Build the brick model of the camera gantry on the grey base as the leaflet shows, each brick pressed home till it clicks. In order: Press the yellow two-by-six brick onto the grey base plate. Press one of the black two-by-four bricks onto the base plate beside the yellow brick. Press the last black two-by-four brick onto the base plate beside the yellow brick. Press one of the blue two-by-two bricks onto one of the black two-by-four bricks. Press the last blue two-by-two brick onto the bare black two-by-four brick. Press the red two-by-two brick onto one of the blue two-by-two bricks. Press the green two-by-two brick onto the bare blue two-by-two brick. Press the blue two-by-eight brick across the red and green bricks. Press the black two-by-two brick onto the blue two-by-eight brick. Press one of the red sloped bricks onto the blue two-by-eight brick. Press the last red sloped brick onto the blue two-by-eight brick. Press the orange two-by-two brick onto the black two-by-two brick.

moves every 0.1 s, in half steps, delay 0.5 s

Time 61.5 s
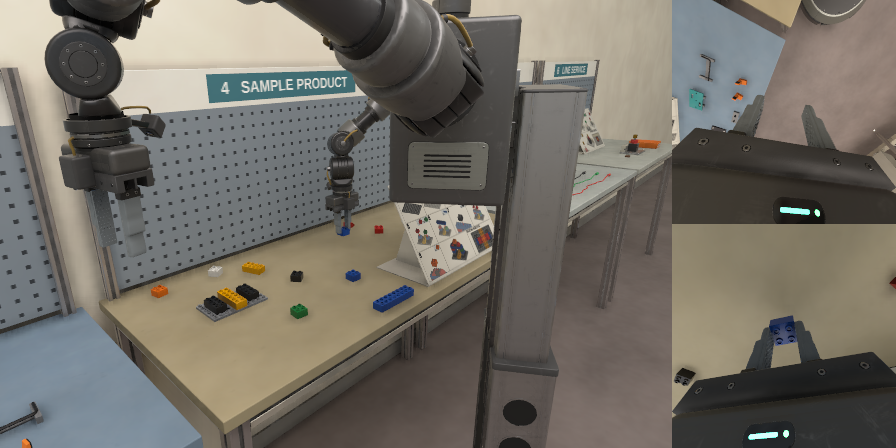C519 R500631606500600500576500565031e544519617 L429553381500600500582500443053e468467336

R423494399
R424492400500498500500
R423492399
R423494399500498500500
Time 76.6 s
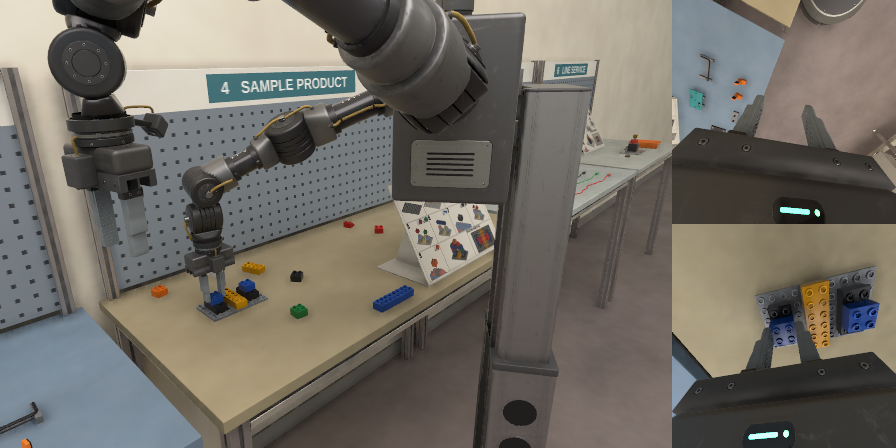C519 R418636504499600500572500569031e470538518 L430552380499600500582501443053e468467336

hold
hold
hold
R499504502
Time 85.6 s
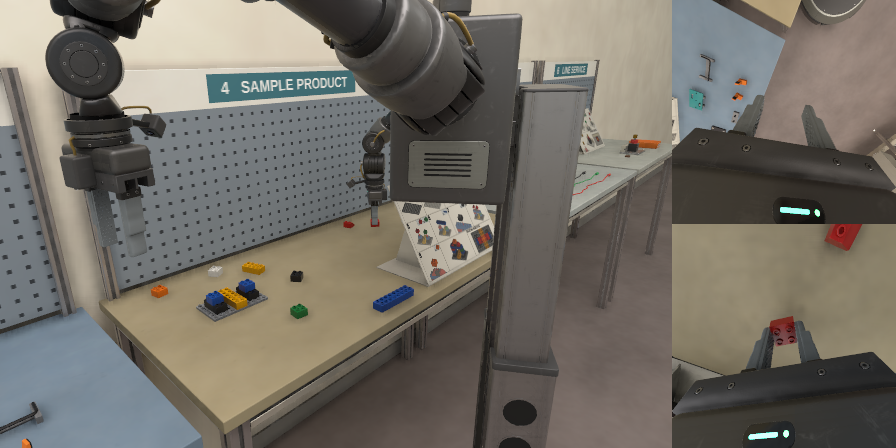C519 R530633635500600500501500600031e566515619 L430553381500600500582500443053e468467336

R418490398498480499500
R417490399500480500500
R416490401500480500500
R417488399500480500500
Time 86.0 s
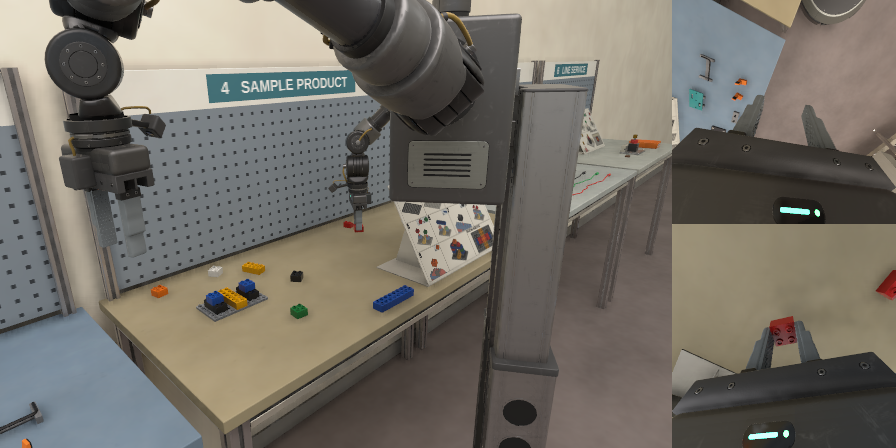C519 R513631615500600500488500599031e556517619 L430553381500600500582500443053e468467336

R417488399500480500500
R418490401500478500500e391502450
R417490399500478500500
R417488399500480500500
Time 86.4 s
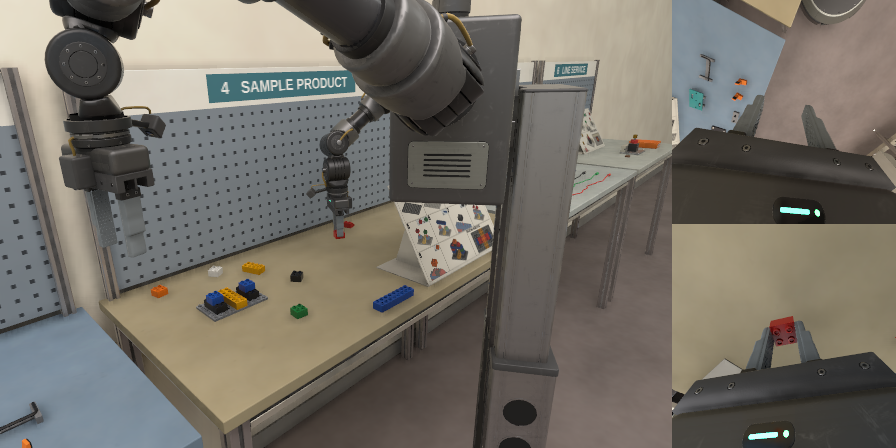C519 R496629595500600500474500596031e538519616 L429553381500600500582500443053e468467336

R417488399500480500500
R417488399499480502500
R418488401499480502500
R418488401500480500500
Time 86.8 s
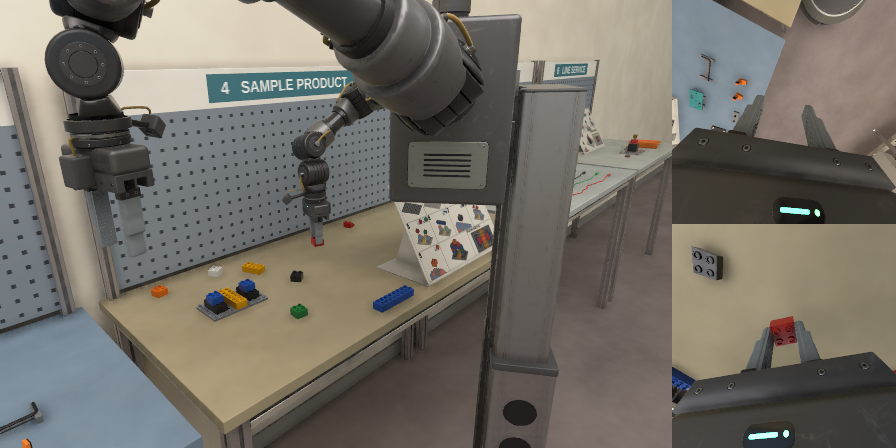C519 R479627574500600500459500591031e516522607 L429553381500600500582500443053e468467336

R417488402500480500500
R419490403502480501500
R428496414500484503500
R441502427499490502500
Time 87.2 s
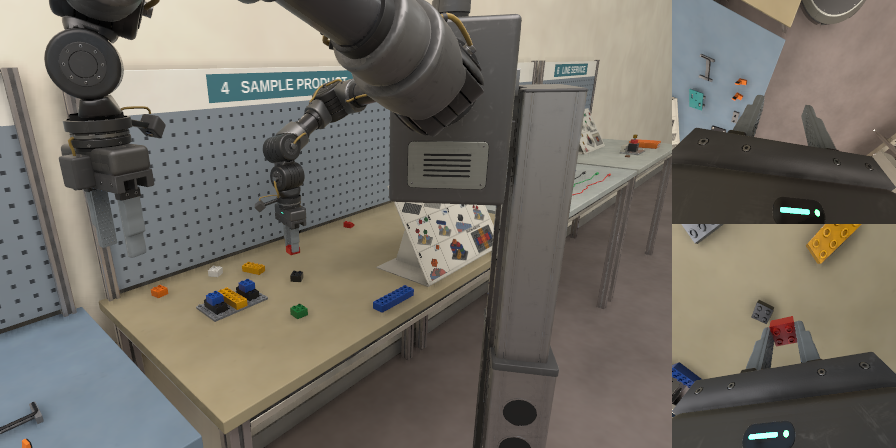C519 R462624553500600500446500584031e495523592 L429553381500600500582500443053e468467336

R459516449
R476526470500498500500
R489528488
R495524496
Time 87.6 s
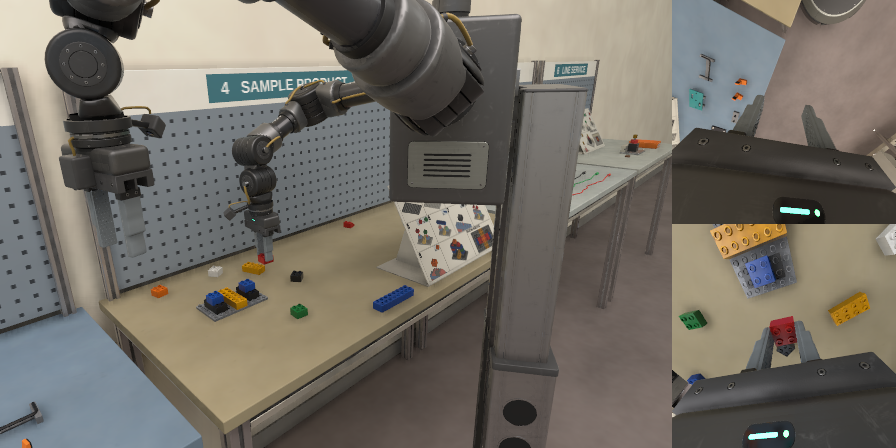C519 R445622533500600500435500576031e479523573 L429553381500600500582500443053e468467336

R502518501
R502510501
hold
R500502500
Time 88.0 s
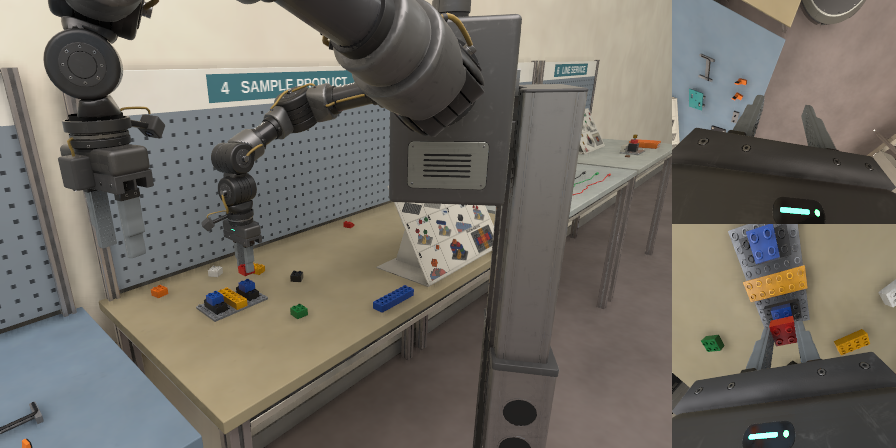C519 R436625521500600500431500573031e473526559 L429553381500600500582500443053e468467336

hold
hold
hold
hold
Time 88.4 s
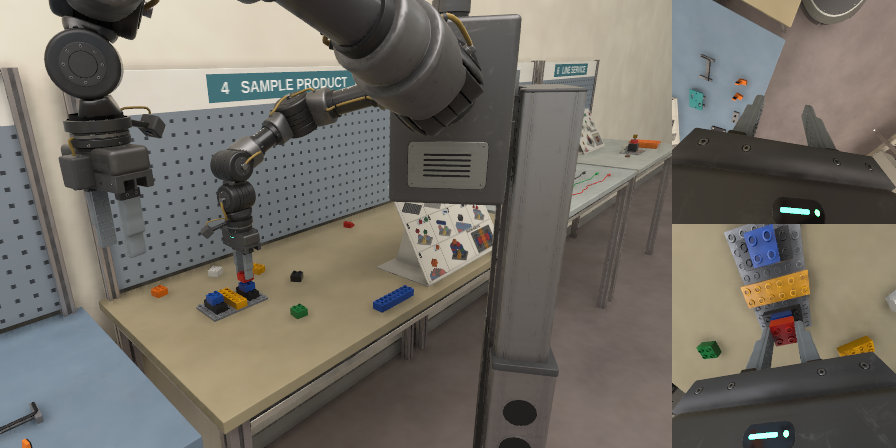C519 R435629520500600500431500573031e473528557 L429553381500600500582500443053e468467336

hold
hold
hold
R503498500
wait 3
R502502501
R503502500
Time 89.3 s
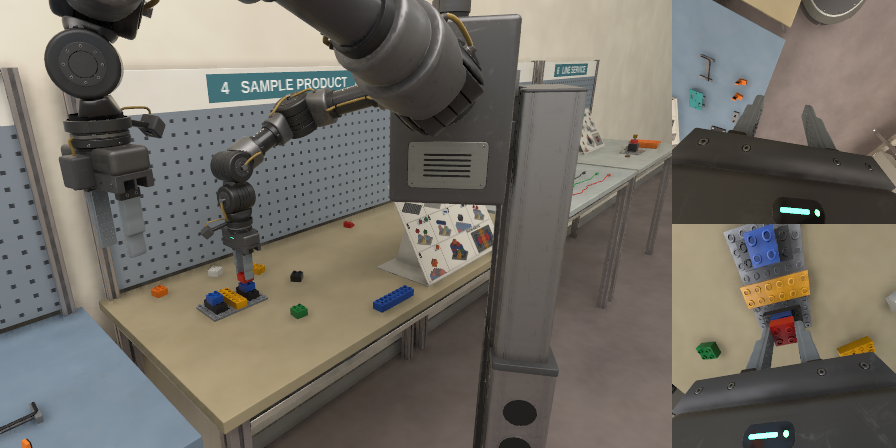C519 R435629520500600500431500573031e473528557 L429553381500600500582500443053e468467336

R503502500
R503502500
R502504501
R500506500
R500506500
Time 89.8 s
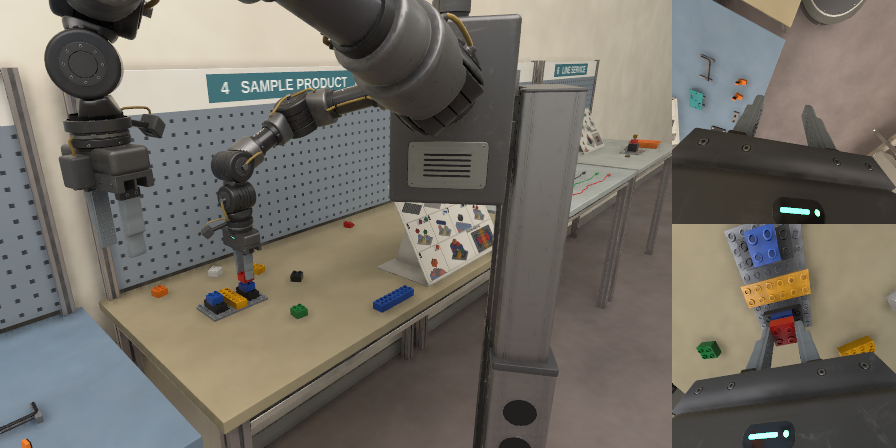C519 R435629520500600500431500573031e473528557 L429553381500600500582500443053e468467336

R500508500
R500518500
R500526500
R500530500
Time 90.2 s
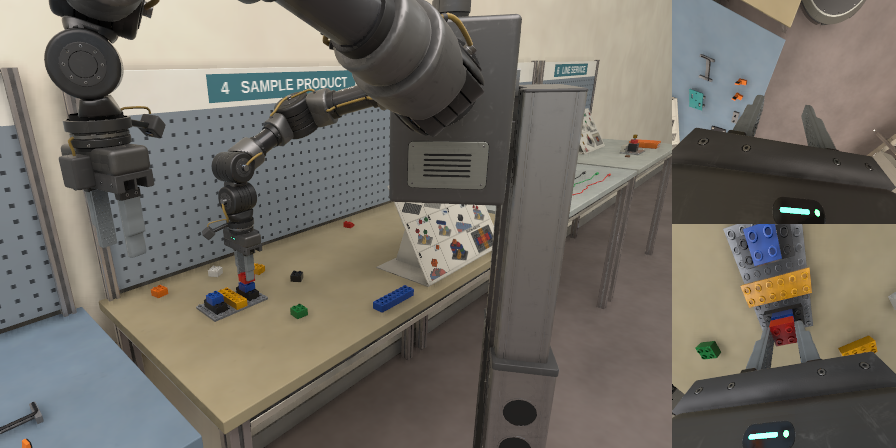C519 R436630520500600500431500573031e473529557 L429553381500600500582500443053e468467336

R500532500
R500522500
R502512501
R502506501
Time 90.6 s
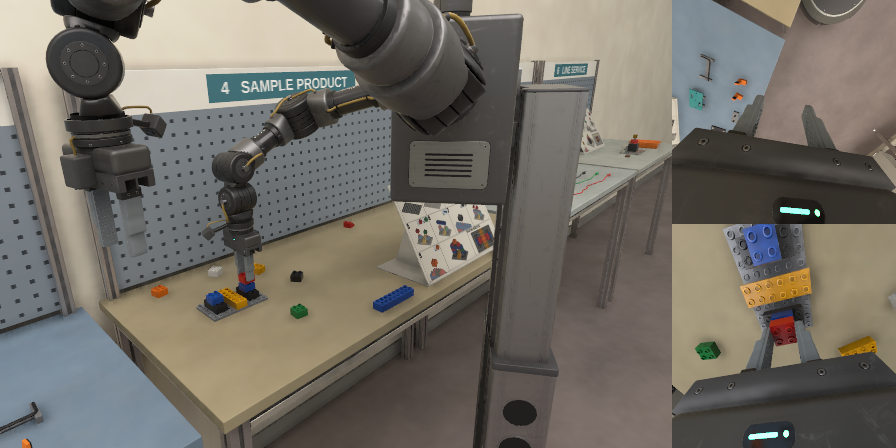C519 R436630520500600500431500573031e473529557 L430552381499600500582501443053e468467336

R502502501
hold
R500500500
hold
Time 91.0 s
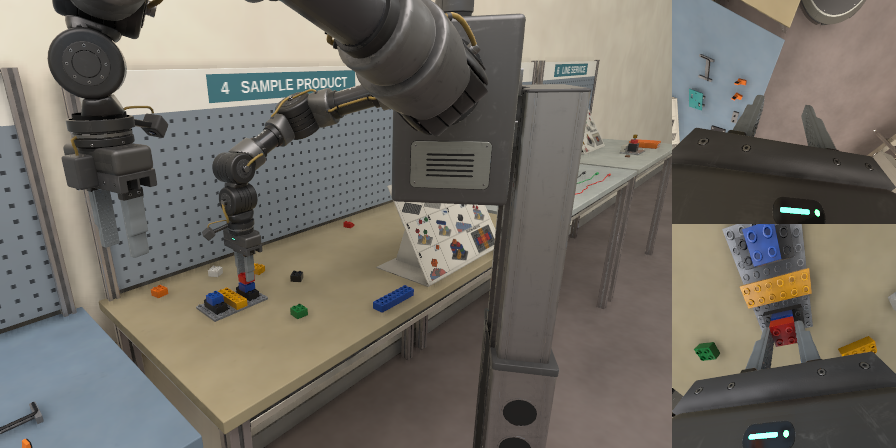C519 R436630520499600500431499573031e473529556 L430553380499600500582501443053e468467336

hold
R502498501
R502494501
R500494500
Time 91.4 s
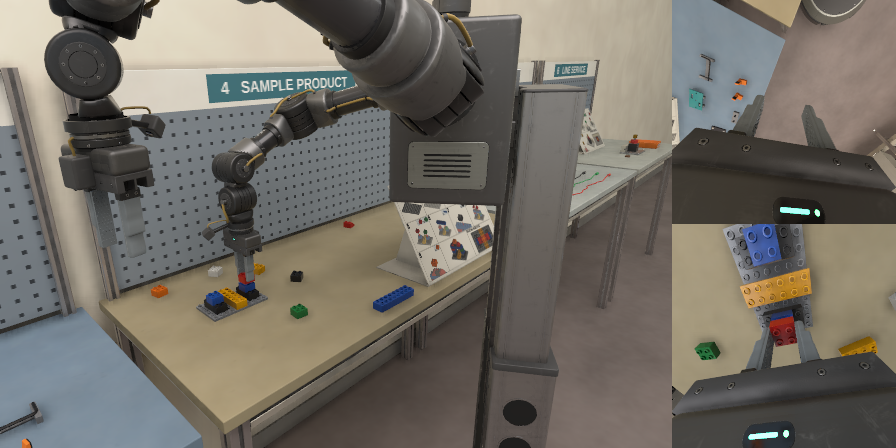C519 R436630520500600500431500573031e473529557 L430553381500600500582500443053e468467336

hold
hold
hold
hold
hold
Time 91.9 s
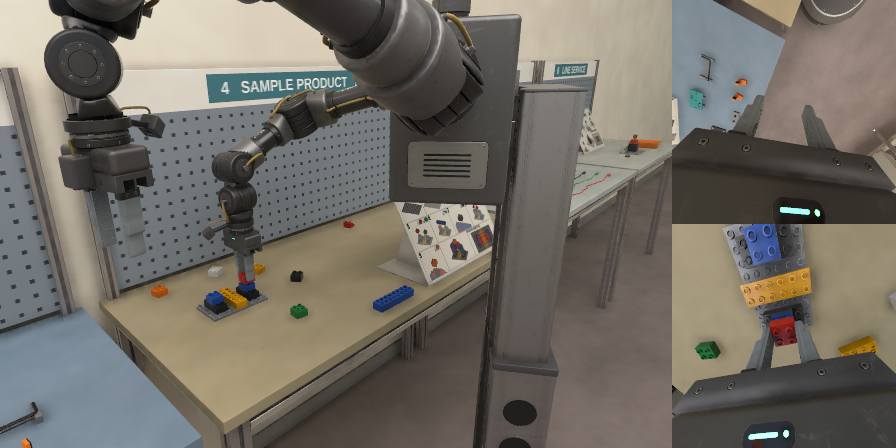C519 R436630520500600500431500573031e473529557 L429553381500600500582500443053e468467336

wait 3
R498502499
hold
R501502498
R501502498
R500504500
R500506500
R502506501
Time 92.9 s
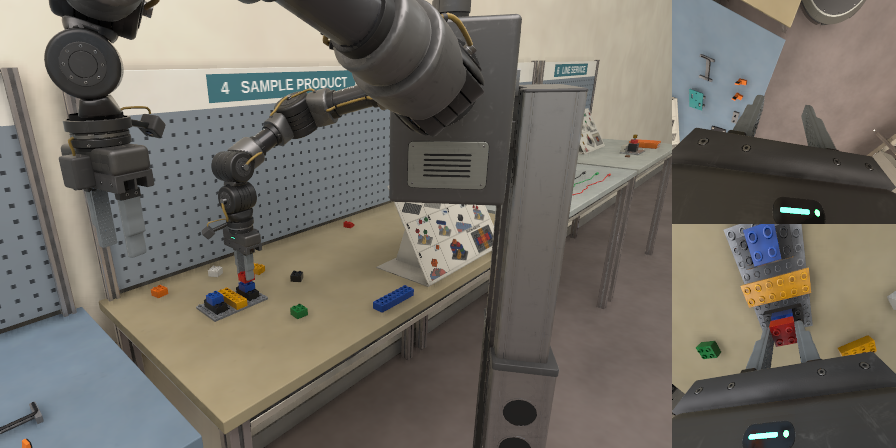C519 R436629520500600500431500573031e473529557 L429553381500600500582500443053e468467336

R500508500
R500520500
R502530501
R500530500
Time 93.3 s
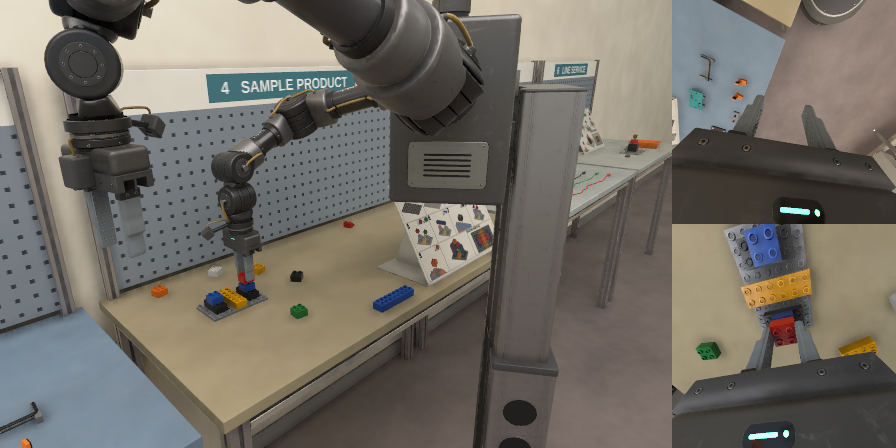C519 R435630520500600500431500573031e473529557 L429553381500600500582500443053e468467336

hold
R502518501
R502506501
R502500501
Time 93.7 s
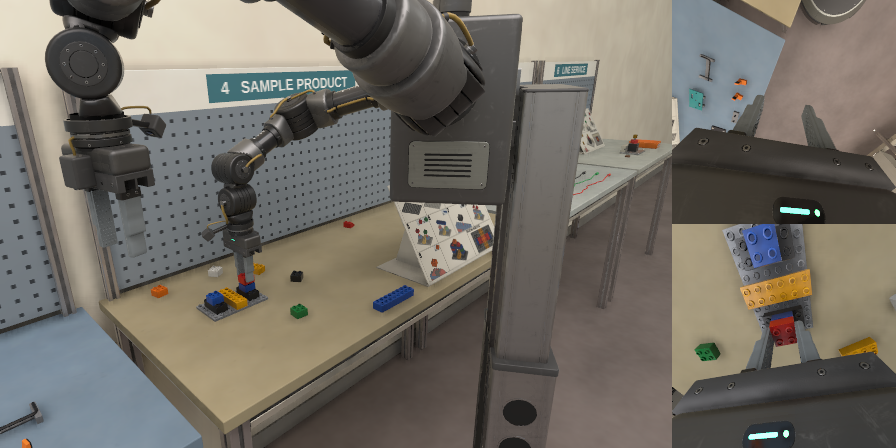C519 R435631520500600500431500573031e473530556 L430553381499600500582501443053e468467336

R502496501
R502494501
hold
hold
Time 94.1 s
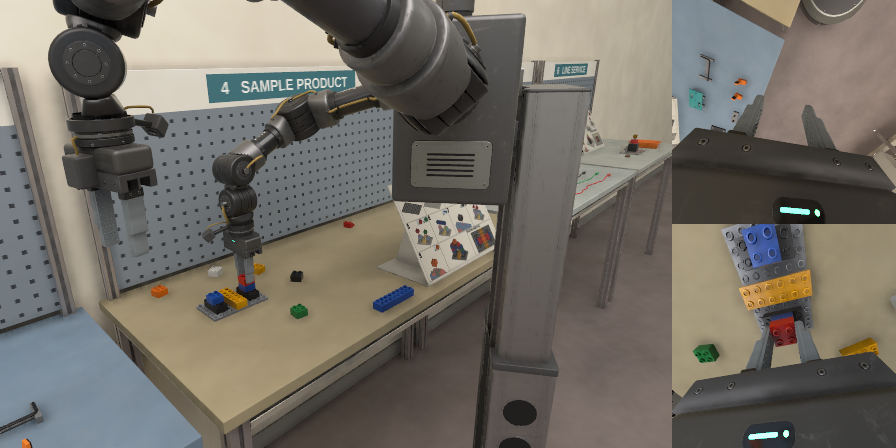C519 R435631520499600500431499573031e473530556 L430553380499600500582501443053e468467336

hold
R498500499
hold
hold
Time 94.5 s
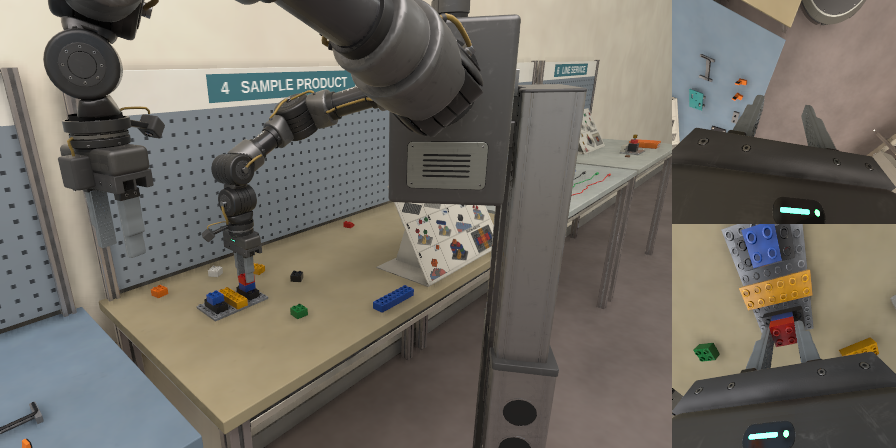C519 R436631520500600500431500573031e473530557 L429553381500600500582500443053e468467336

hold
R502504501
R500508500500500500523
R500504500
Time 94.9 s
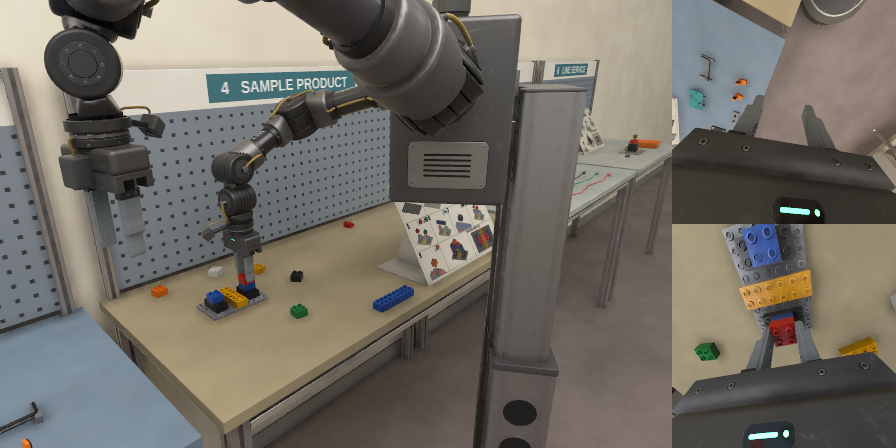C519 R435630520500600500431500573031e473529556 L429553381500600500582500443053e468467336

hold
hold
hold
hold
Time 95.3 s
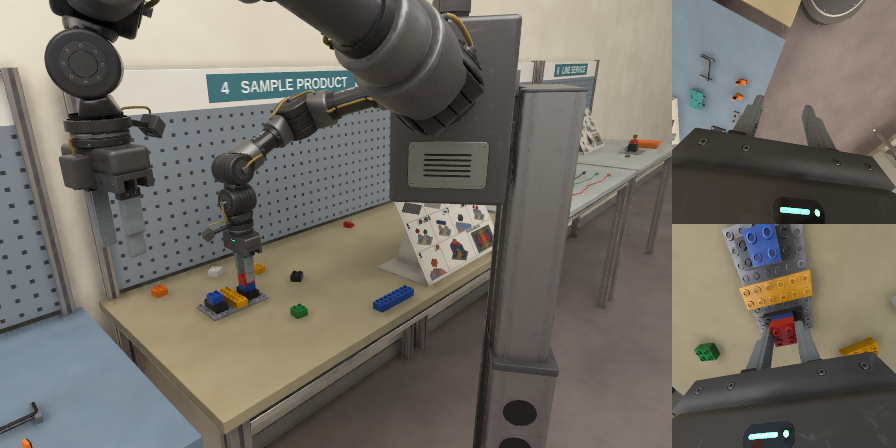C519 R436631520500600500431500573031e473530556 L430553381500600500582500443053e468467336

hold
hold
R500488500e499482504
R500474500e498474509
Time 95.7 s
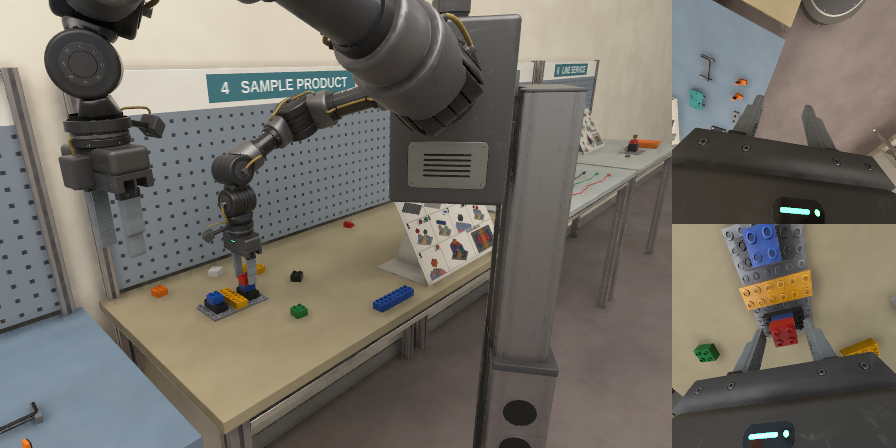C519 R436631520500600500431500573054e473530556 L429553381500600500582500443053e468467336

R504462498
R512462494
R532472480500502500500
R555486464500504500500
R578502448500506500500
R592510438500506500500
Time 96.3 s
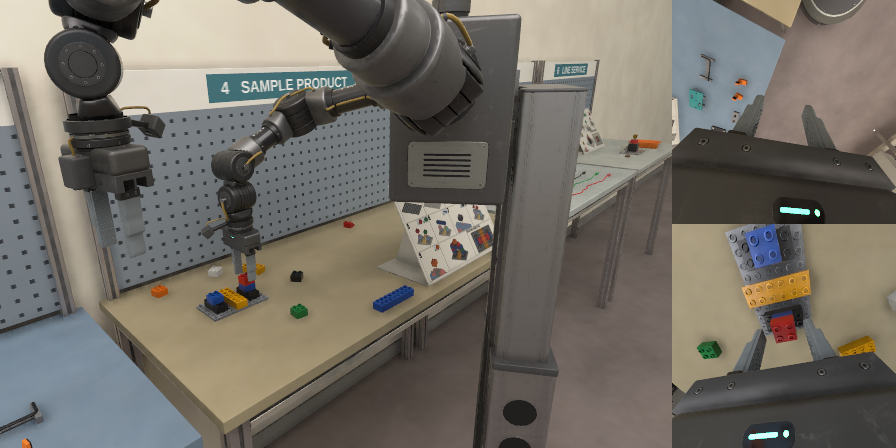C519 R436628520500600500431500573054e472527557 L429553381500600500582500443053e468467336

R601516433500508500500
R600520434500508500500
R588526442498506499500
R572528453500506497500
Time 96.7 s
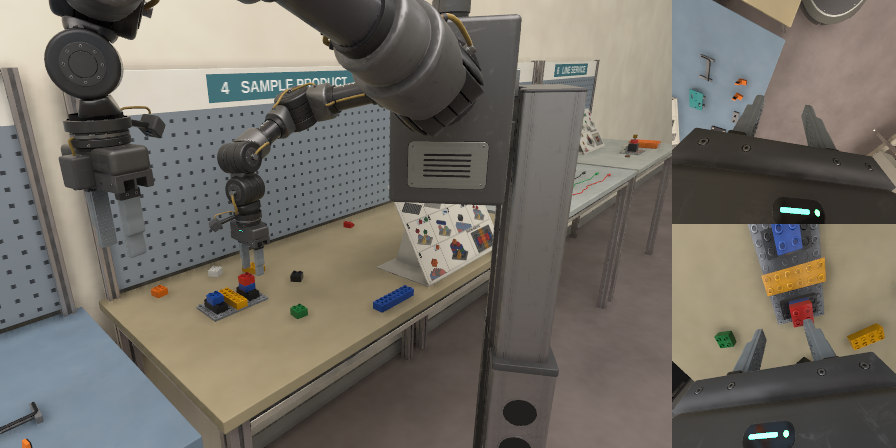C519 R444623515500600500433500574054e473524559 L429553381500600500582500443053e468467336

R547528471
R524522486
R508514496
R501508498
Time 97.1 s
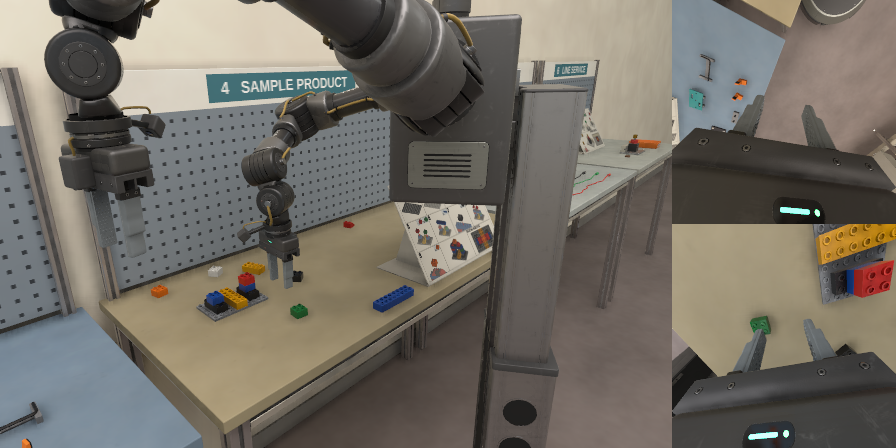C519 R464627502499600500437500577054e473531557 L429553381500600500582500443053e468467336

hold
hold
hold
R500514500
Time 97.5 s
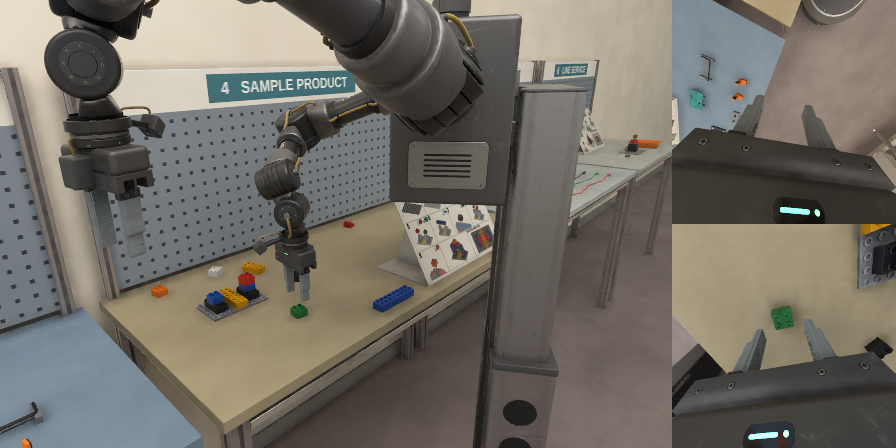C519 R472632496500600500438500579054e474537552 L429553381500600500582500443053e468467336

R500530500
R501540498
R500540500
R500530500
R500518500500500500460
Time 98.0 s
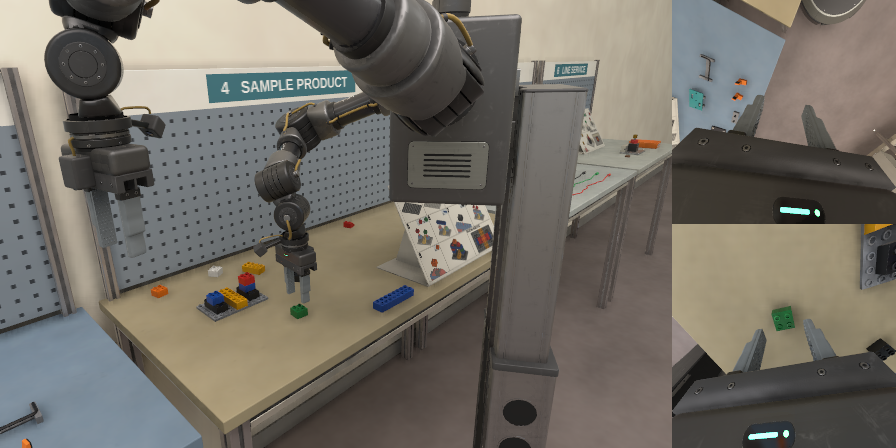C519 R472632496500600500438500579054e474538551 L429553381500600500582500443053e468467336

R500510500499500502460
R500506500499500502460
R502502501500500500460
R500500500500500500469
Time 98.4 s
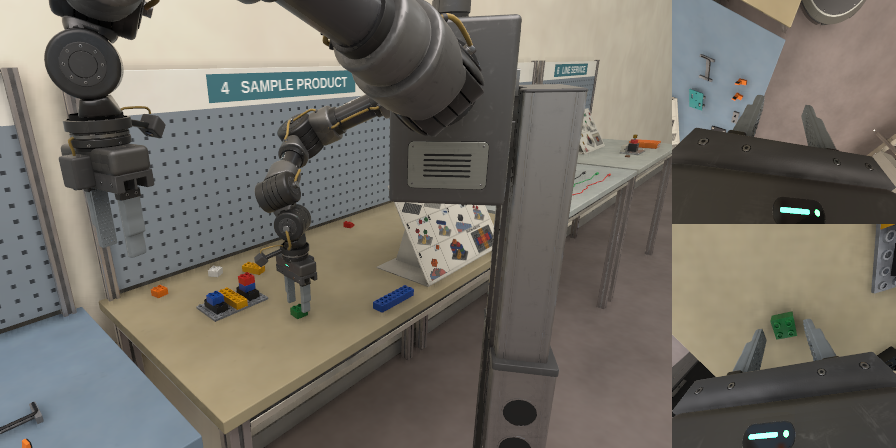C519 R472640496501600500438500579054e476543550 L429553381500600500582500443053e468467336

R500500500
R500498500
R502488501
R500476500
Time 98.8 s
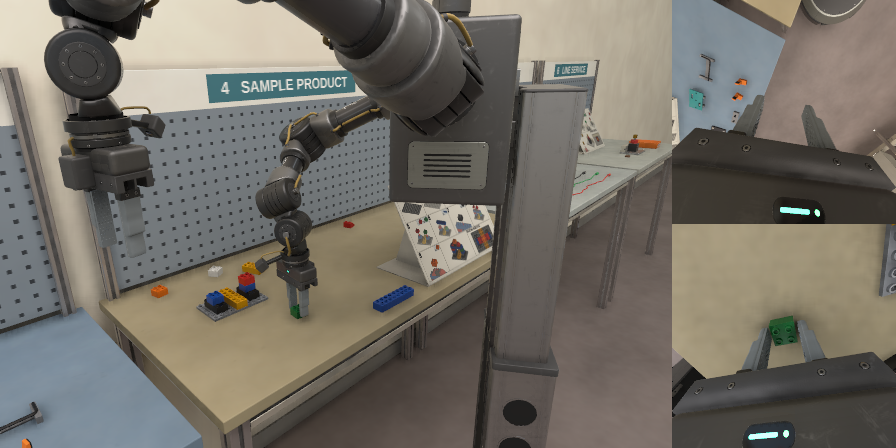C519 R472642496500600500438500579031e477545550 L429553381500600500582500443053e468467336

R500464500
R500458500
R502472501
R500488500
hold
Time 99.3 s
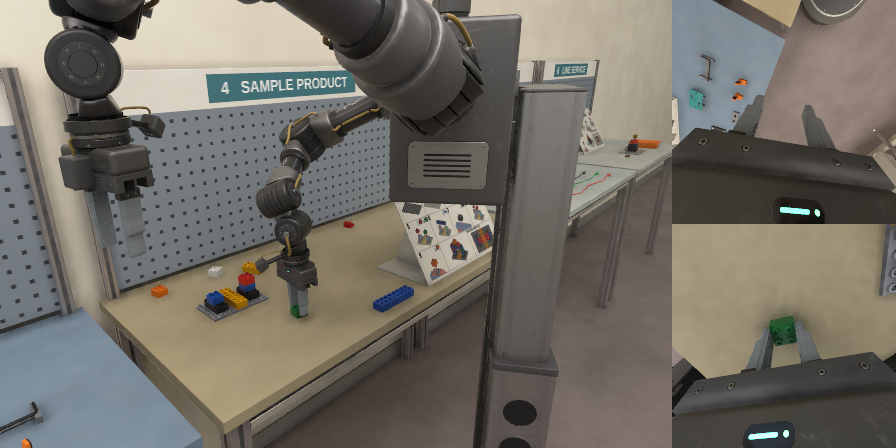C519 R472642496500600499438500579031e476544550 L429553381500600500582500443053e468467336

hold
hold
R493498502
R482494503
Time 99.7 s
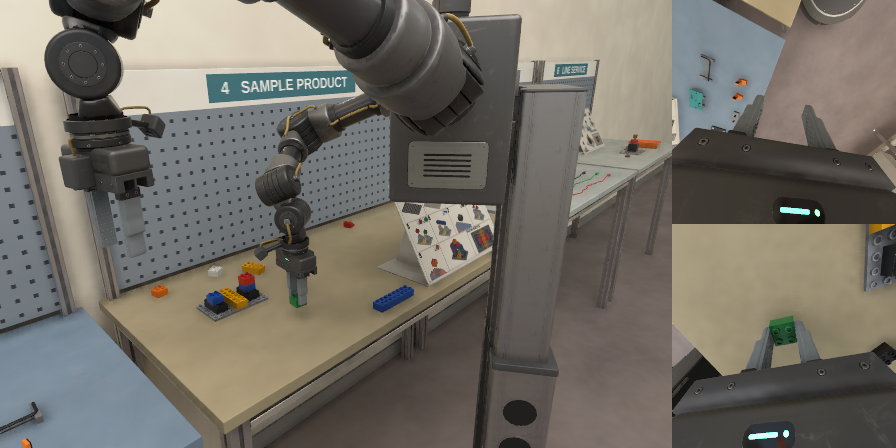C519 R472634496500600499438500579031e475540551 L429553381500600500582500443053e468467336

R461488507
R438484509500498500500e488470493
R413478512500496500500
R398474515500494500500
R388472517500494500500
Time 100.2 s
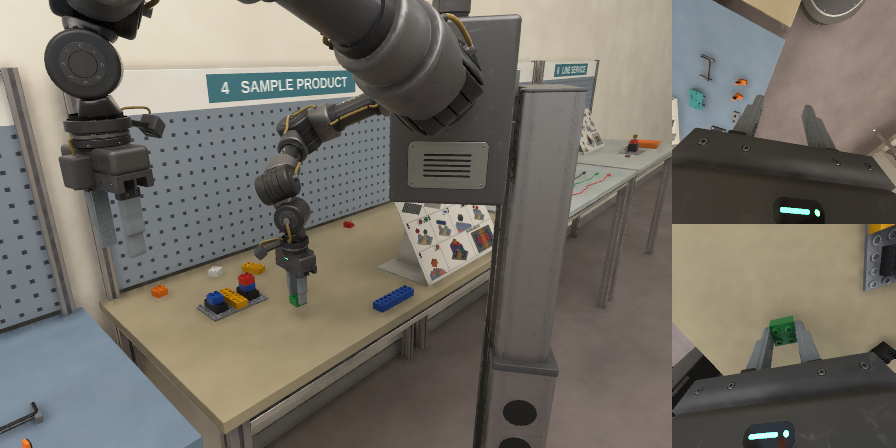C519 R472634496500600500438500579031e475540551 L429553381500600500582500443053e468467336

R388472517502492501500
R388472517500494503500
R394474517500494503500
R406482514499494502500
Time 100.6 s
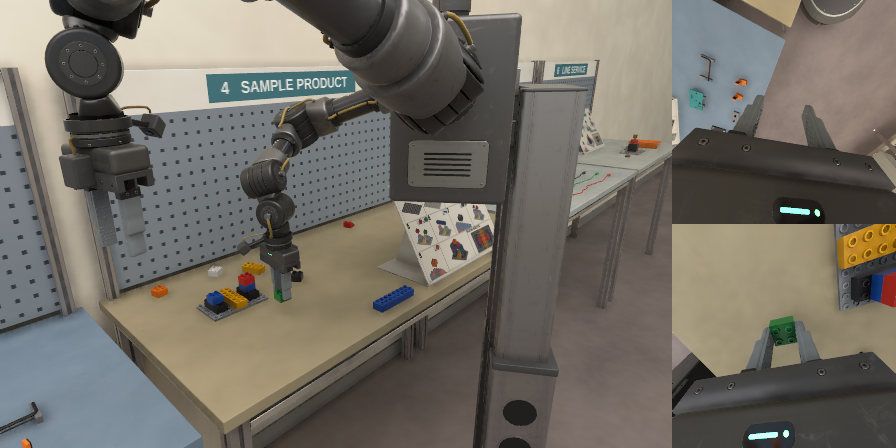C519 R460631498500600500437500578031e472534550 L429553381500600500582500443053e468467336

R424492511500496500500
R447508508502498501500
R468520505
R487526503
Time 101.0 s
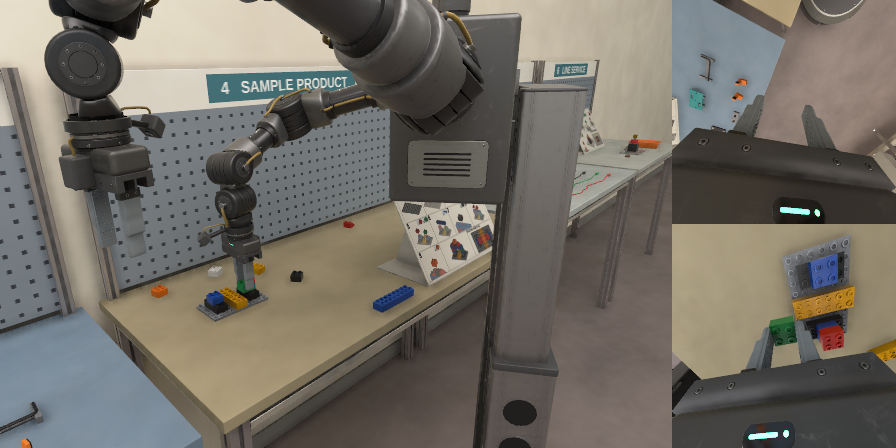C519 R437625501501600500434500575031e469527544 L429553381500600500582500443053e468467336

R496522502
R500516503
R502512501
hold
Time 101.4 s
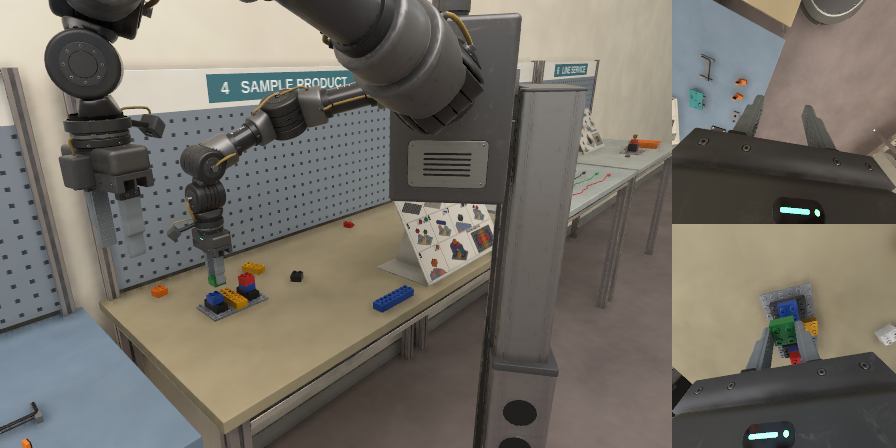C519 R420624504501600500431501573031e467526531 L429553381500600500582500443053e468467336

hold
R500500500
hold
hold
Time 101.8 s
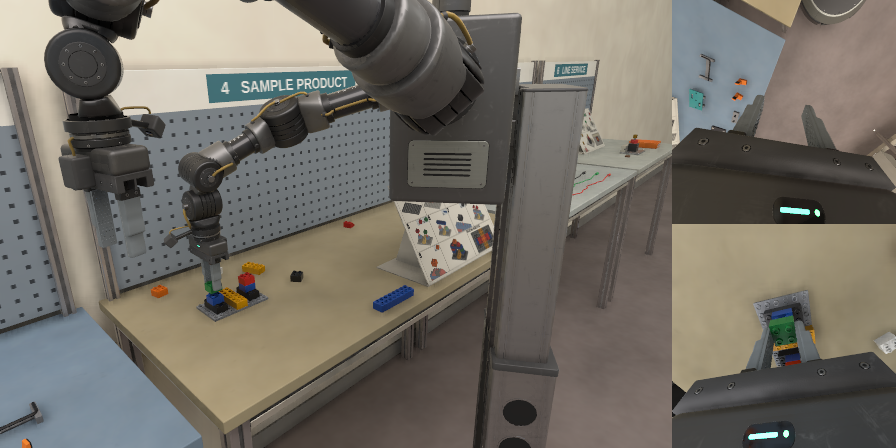C519 R418628504500600500431500573031e467530527 L429553381500600500582500443053e468467336

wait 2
R500502500
hold
R501504498
hold
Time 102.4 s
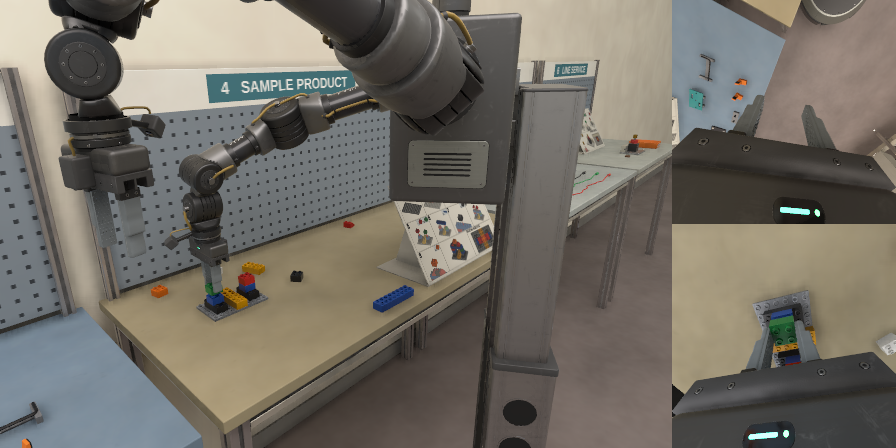C519 R418629504500600500431500573031e468530527 L429553381500600500582500443053e468467336

R500504500
R499504502
R502506501
R502508501
R501516498
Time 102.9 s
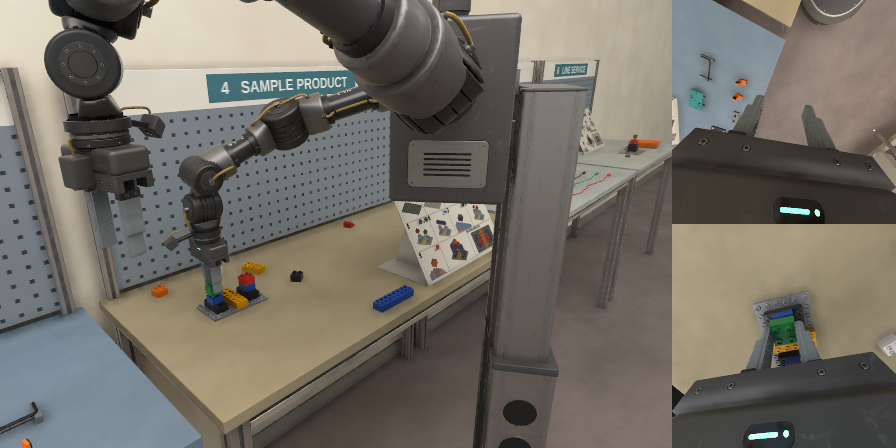C519 R418630504500600500431500573031e468531526 L429553381500600500582500443053e468467336

R501524498
R503524500
hold
R503514500
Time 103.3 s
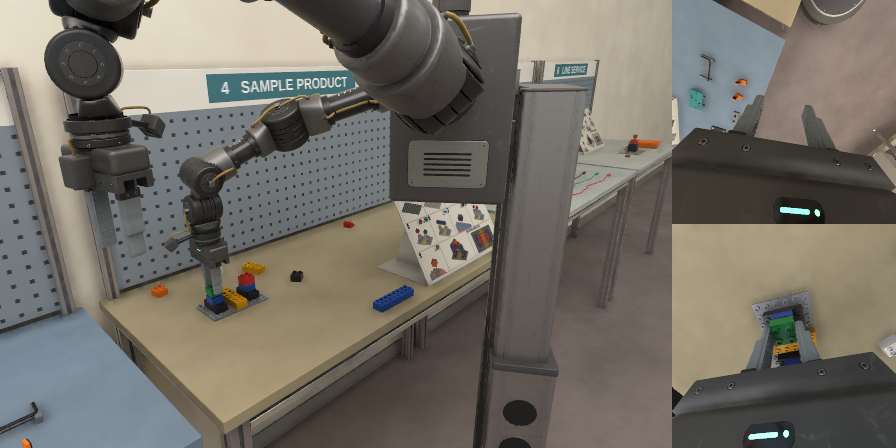C519 R418630504500600500431500573031e468531526 L429553381500600500582500443053e468467336

R501504498
R501498498
R503494500
hold
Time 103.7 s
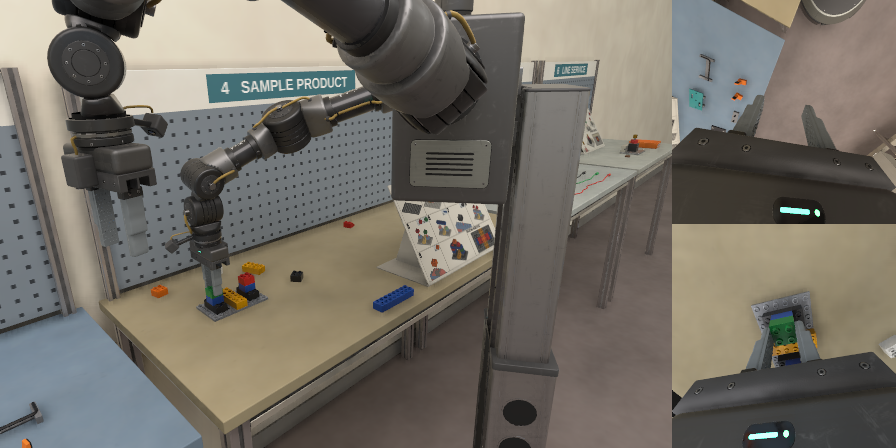C519 R418631504499600500431499573031e468533524 L430552381499600500582501443053e468467336

R502494501
hold
hold
R500500500
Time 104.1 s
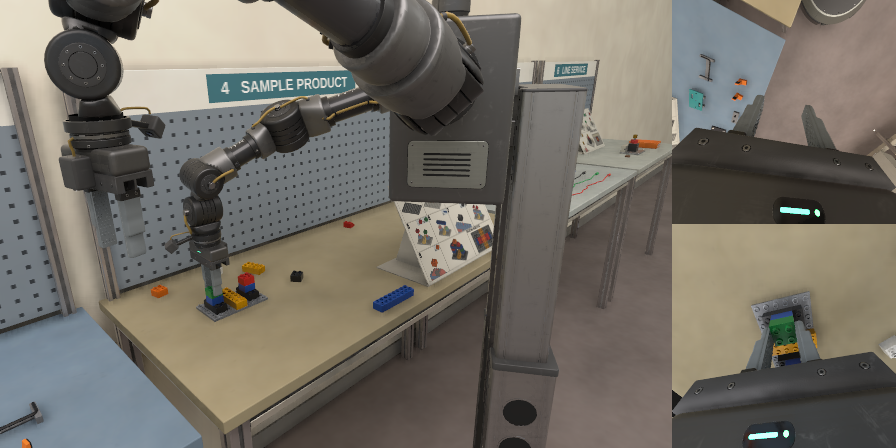C519 R418631504500600500431500573031e468532525 L429553381500600500582500443053e468467336

hold
hold
R502502501
R502506501500498500523
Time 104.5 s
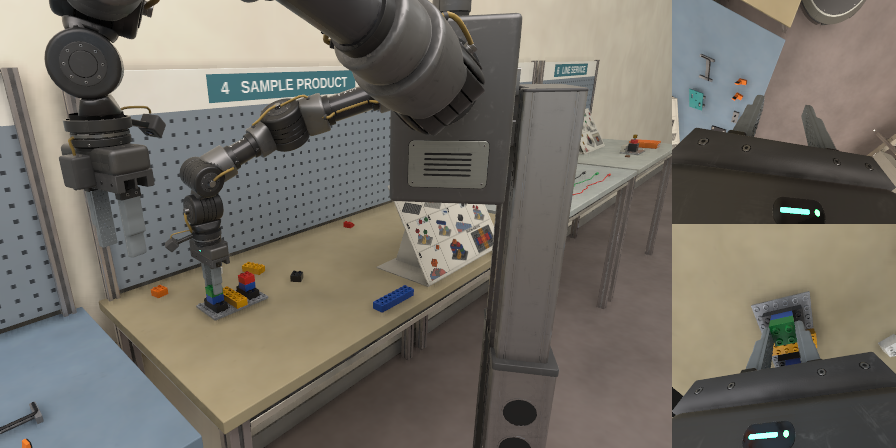C519 R418630504500600500431500573031e468531526 L430553381500600500582500443053e468467336

hold
R500500500
hold
hold
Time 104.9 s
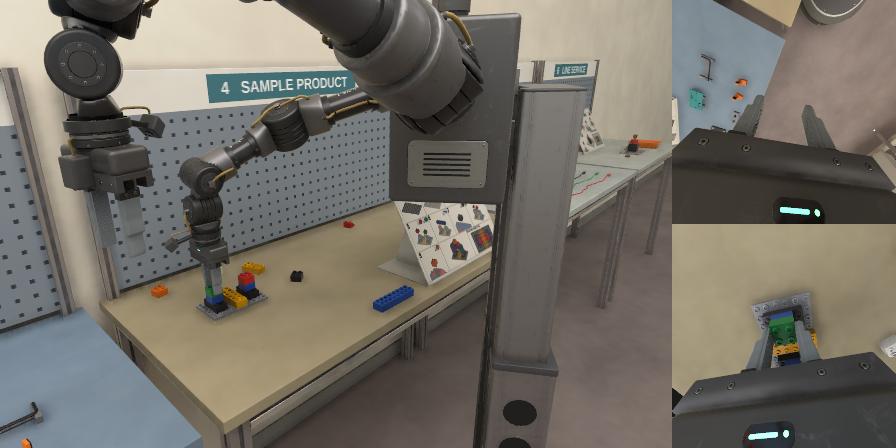C519 R418630504500600500431500573031e468531526 L429553381500600500582500443053e468467336

hold
hold
hold
R501486498
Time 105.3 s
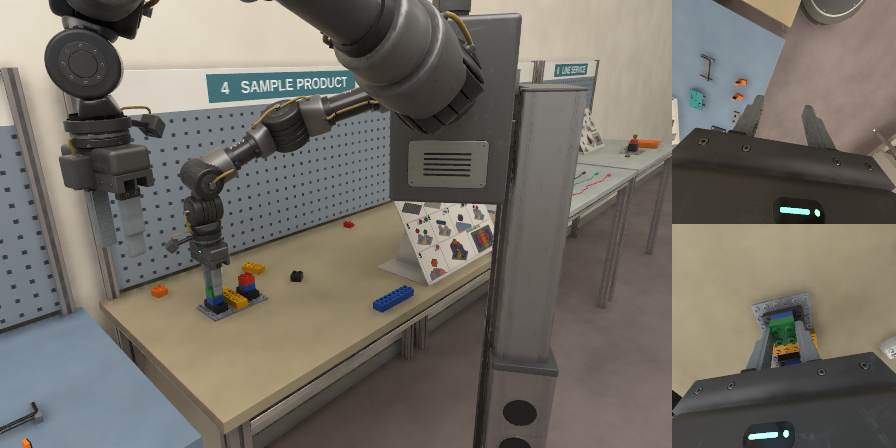C519 R418631504500600500431500572031e468532525 L429553381500600500582500443053e468467336

R503474500
R506462502
R516460503
R544468502
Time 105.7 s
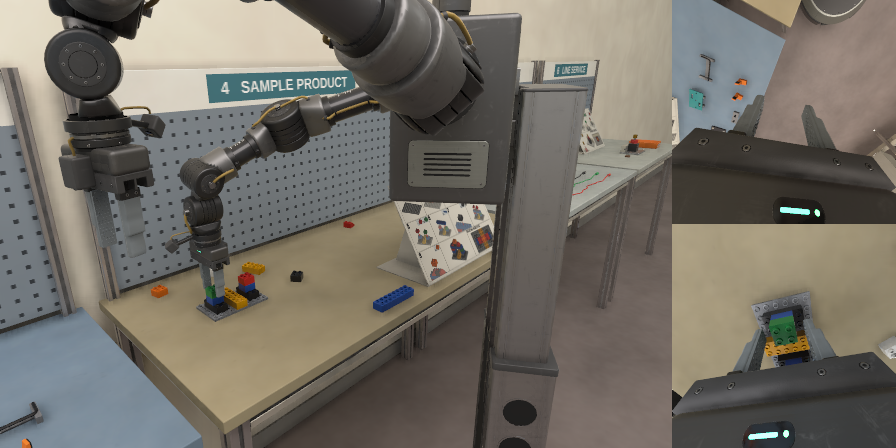C519 R418631504500600500431500572054e468532525 L429553381500600500582500443053e468467336

R576482502
R604496505
R621502506498502499500
R630506508
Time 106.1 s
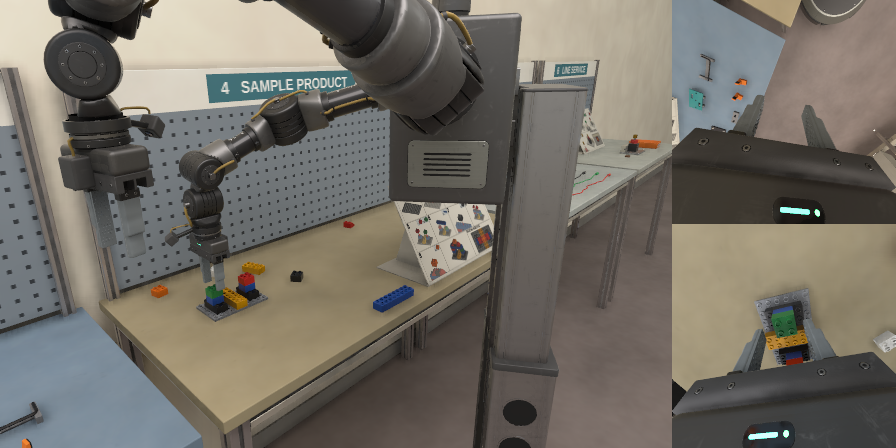C519 R419625504500600500431500572054e467528529 L429553381500600500582500443053e468467336

R631508506
R631508506e522518546
R630508505e519518534
R631510506e514514521
